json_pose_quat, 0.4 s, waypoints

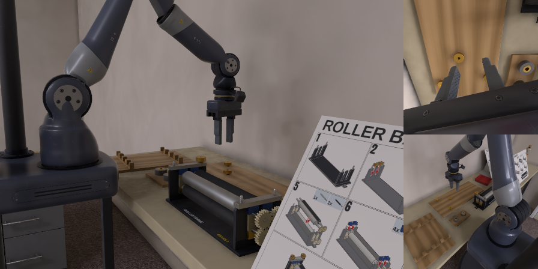R 503 -54 132, -1 -1 -100, -96 -27 1, 40. Base. Camera -94 -979 337, 48 86 -17, 87 -49 0
{"arm": {"position": [0.503, -0.054, 0.132], "rotation": [0.006, 0.798, -0.603, -0.001], "gripper": 0.040}, "base": [0.000, 0.000, 0.000]}

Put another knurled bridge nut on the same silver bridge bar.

{"arm": {"position": [0.530, -0.034, 0.105], "rotation": [0.004, 0.925, -0.379, -0.003]}}
